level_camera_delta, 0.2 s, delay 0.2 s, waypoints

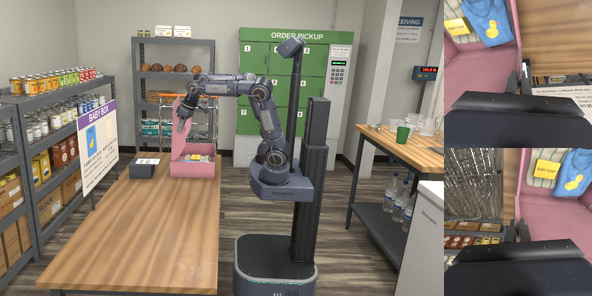R -190 413 1933, -33 94 -8, 22 0 -98, 8. L -192 412 1591, -34 94 8, -23 0 -97, 7. Base. Camera 666, 1 30 95, 100 -4 0

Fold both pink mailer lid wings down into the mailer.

R501500487501526497501 L500500512499475496501 B500500500
